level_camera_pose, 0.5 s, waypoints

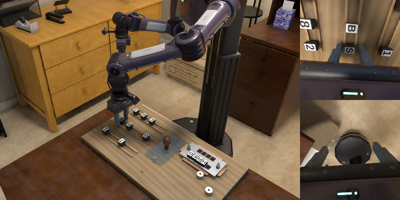R -140 764 1404, 0 100 0, -1 0 100, 110. L -118 846 991, 0 100 0, -69 0 -73, 40. Base. Camera 1656, 0 60 80, 100 -1 0
R465691601500600500499500600110 L471711498500600500431500427040 B500500500

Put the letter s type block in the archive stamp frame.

L470711498500600500431500428020
